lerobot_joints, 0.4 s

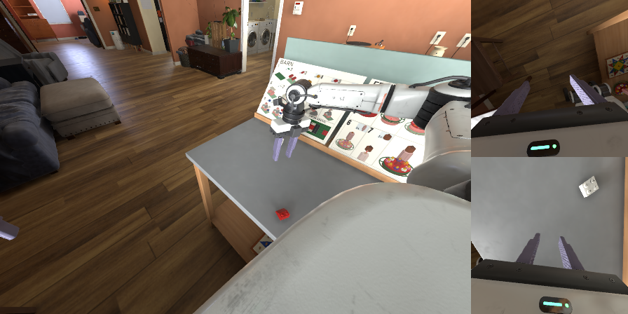R joints 102 81 -111 96 -89 80 32, 407 -492 58, 0 0 -100, -32 -95 0, 49. L joints 97 46 -90 80 94 -96 27, 536 301 164, 0 0 -100, -12 -99 0, 106. Torso joints 316. Base. Head -37 44. Camera 136 -50 510, 58 -44 -69, -60 -80 0
{"right_j1.pos": 101.8, "right_j2.pos": 81.4, "right_j3.pos": -111.2, "right_j4.pos": 95.8, "right_j5.pos": -89.2, "right_j6.pos": 80.4, "right_j7.pos": 32.5, "right_grip.pos": 39, "left_j1.pos": 97.4, "left_j2.pos": 46.2, "left_j3.pos": -90.3, "left_j4.pos": 80.0, "left_j5.pos": 94.2, "left_j6.pos": -95.7, "left_j7.pos": 27.3, "left_grip.pos": 83, "t1.pos": 316.0, "forward.pos": 0.0, "left.pos": 0.0, "turn_left.pos": 0.0, "pan.pos": -37.2, "tilt.pos": 43.6}

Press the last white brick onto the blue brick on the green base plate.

{"right_j1.pos": 101.8, "right_j2.pos": 81.7, "right_j3.pos": -111.2, "right_j4.pos": 95.9, "right_j5.pos": -89.3, "right_j6.pos": 80.3, "right_j7.pos": 32.3, "right_grip.pos": 39, "left_j1.pos": 97.4, "left_j2.pos": 45.9, "left_j3.pos": -90.3, "left_j4.pos": 79.9, "left_j5.pos": 94.2, "left_j6.pos": -95.8, "left_j7.pos": 27.5, "left_grip.pos": 83, "t1.pos": 316.0, "forward.pos": 0.0, "left.pos": 0.0, "turn_left.pos": 5.6, "pan.pos": -37.1, "tilt.pos": 43.6}
